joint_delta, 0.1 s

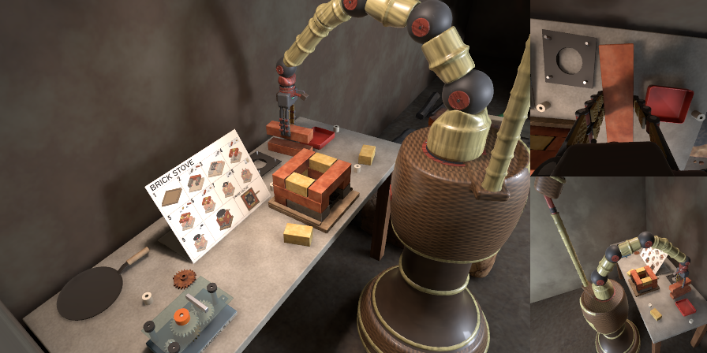R joints 31 38 29 69 0 43 -13, 616 -355 138, 1 0 -100, -32 -95 0, 54. Torso joints 256. Base. Camera 356 1072 949, 21 -78 -59, -98 -20 -9

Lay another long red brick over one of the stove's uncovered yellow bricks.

R476433505552500516531486
